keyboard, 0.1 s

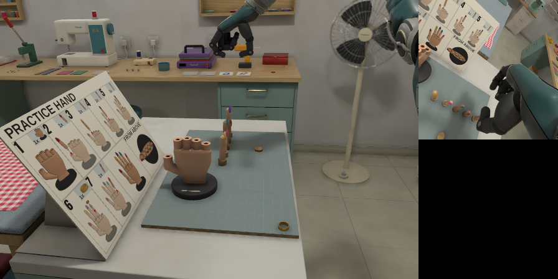R 56 182 916, 0 100 0, -99 0 15, 21, tips 16 22 106, 17 72 107, 6 44 74, -10 40 66, -21 39 60. Base. Camera 1290, -1 42 91, 100 3 0

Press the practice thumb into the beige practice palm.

> d3 r1 w9 e1 j1
